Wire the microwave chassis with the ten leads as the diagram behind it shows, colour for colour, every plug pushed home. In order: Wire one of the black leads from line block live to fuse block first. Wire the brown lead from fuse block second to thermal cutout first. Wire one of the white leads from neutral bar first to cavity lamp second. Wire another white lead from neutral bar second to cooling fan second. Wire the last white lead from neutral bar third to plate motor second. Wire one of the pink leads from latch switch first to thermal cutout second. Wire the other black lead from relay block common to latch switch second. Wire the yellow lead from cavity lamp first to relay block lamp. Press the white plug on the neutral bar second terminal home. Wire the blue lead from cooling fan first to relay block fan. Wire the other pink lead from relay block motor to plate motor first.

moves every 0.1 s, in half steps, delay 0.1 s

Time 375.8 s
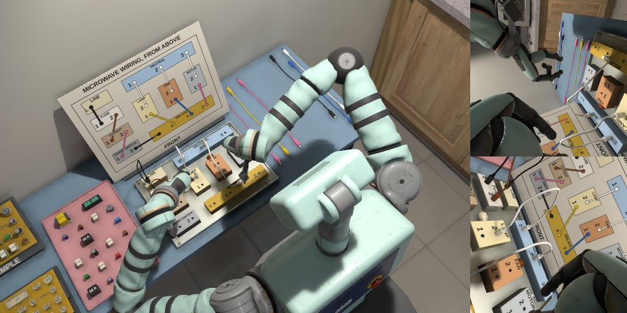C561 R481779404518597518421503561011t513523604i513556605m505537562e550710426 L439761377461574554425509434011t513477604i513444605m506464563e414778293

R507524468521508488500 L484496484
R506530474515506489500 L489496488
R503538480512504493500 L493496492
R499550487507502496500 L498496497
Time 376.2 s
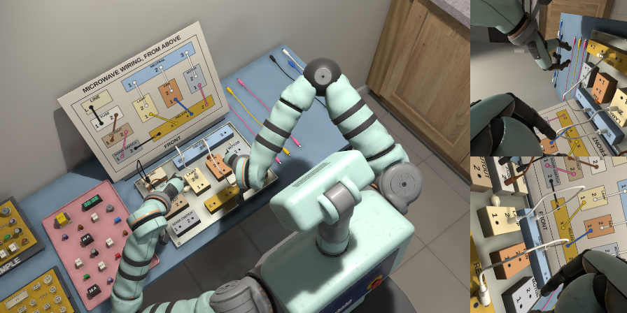C561 R482785398528591531425500566011t513523604i513556605m505537562e535705415 L435761374461574554425509434011t513477604i513444605m506464563e414778288

R500554491
R501534497
hold
hold
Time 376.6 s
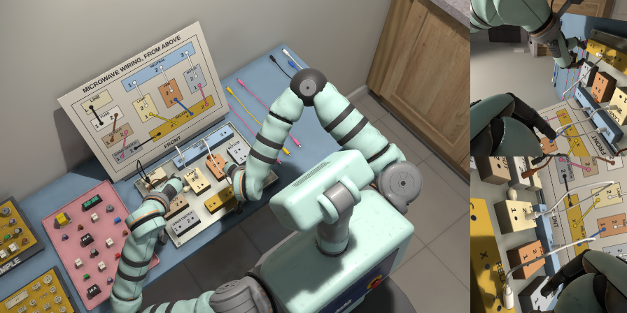C561 R481795397529590533425500566011t513523604i513556605m505537562e528711412 L434761374461574554425509434011t513477604i513444605m506464563e414778288

hold
L503498498
hold
R503498501
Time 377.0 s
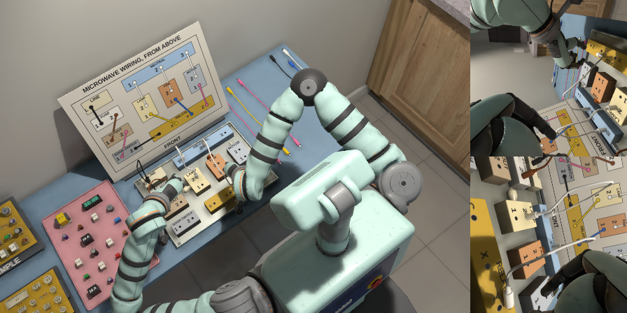C561 R481794397529590533425500566011t513523604i513556605m505537562e528711412 L435761374461574554425509434011t513477604i513444605m506464563e414778288

hold
hold
R502518499502502499500
R499538498
R499540498502502499500
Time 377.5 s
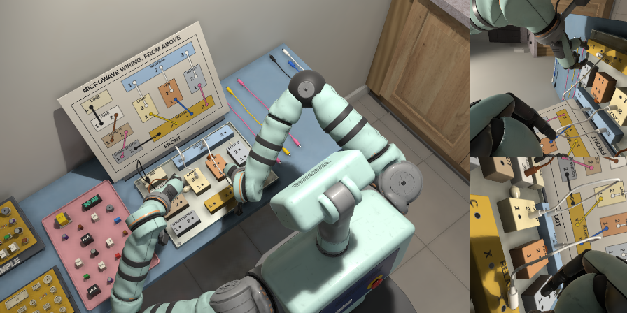C561 R481798397530590533425500567011t513523604i513556605m505537562e527712412 L435761374461574554425509434011t513477604i513444605m506464563e414778288

R499532498 L502496499
R499524498
R501518497
R502510496
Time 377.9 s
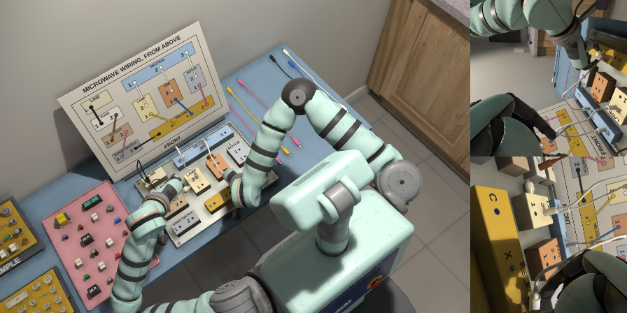C561 R480805397531589533426500567011t513523604i513556605m505537562e523718411 L434761374461574554425509434011t513477604i513444605m506464563e414778287

hold
hold
hold
hold
R503496501
